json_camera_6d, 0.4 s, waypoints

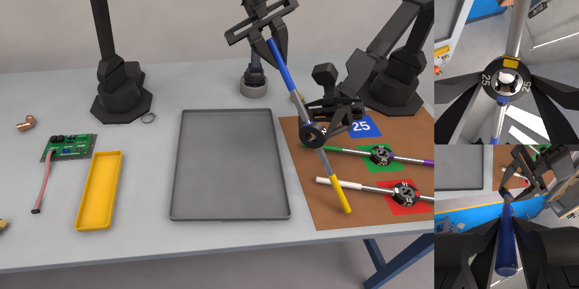R 129 -169 578, 48 86 17, 88 -47 -6, 16. L 216 -24 630, -61 57 -55, 67 0 -74, 59. Camera 647, -2 -66 -75
{"right": {"position": [0.129, -0.169, 0.578], "rotation": [-0.027, -0.178, 0.984, 0.879, -0.472, -0.061], "gripper": 0.016}, "left": {"position": [0.216, -0.024, 0.630], "rotation": [0.422, 0.821, 0.384, 0.668, 0.004, -0.744], "gripper": 0.059}}

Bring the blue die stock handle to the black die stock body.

{"right": {"position": [0.128, -0.169, 0.578], "rotation": [0.563, -0.488, 0.667, 0.687, -0.172, -0.706], "gripper": 0.005}, "left": {"position": [0.216, -0.024, 0.629], "rotation": [0.423, 0.821, 0.383, 0.668, 0.003, -0.745], "gripper": 0.049}}
